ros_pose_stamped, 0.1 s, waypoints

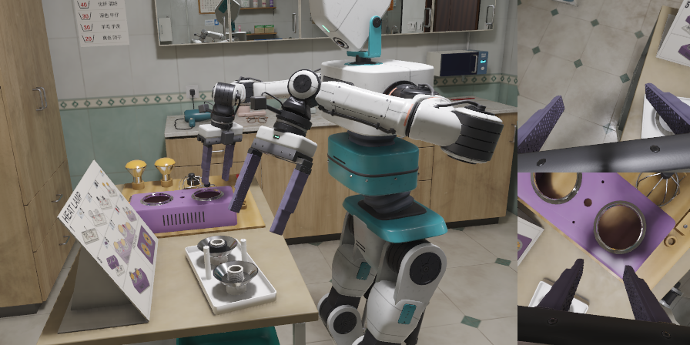R 468 -164 168, 15 -12 -98, -91 -40 -10, 62. L 490 403 269, 47 17 -87, 34 -94 0, 128. Base. Camera 697 1232 625, -24 -92 -30, -96 26 -4
right_pose: {position: {x: 0.4678, y: -0.1641, z: 0.1679}, orientation: {x: 0.832, y: -0.547, z: 0.096, w: 0.006}}
right_gripper: {position: 0.0624}
left_pose: {position: {x: 0.4901, y: 0.4029, z: 0.2692}, orientation: {x: -0.951, y: -0.167, z: -0.255, w: 0.046}}
left_gripper: {position: 0.1280}
base: {forward: 0.0000, left: 0.0000, turn_left: 0.000}

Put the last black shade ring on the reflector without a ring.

right_pose: {position: {x: 0.4578, y: -0.2384, z: 0.1756}, orientation: {x: 0.863, y: -0.490, z: 0.119, w: 0.013}}
left_pose: {position: {x: 0.4904, y: 0.4019, z: 0.2688}, orientation: {x: -0.951, y: -0.167, z: -0.255, w: 0.046}}
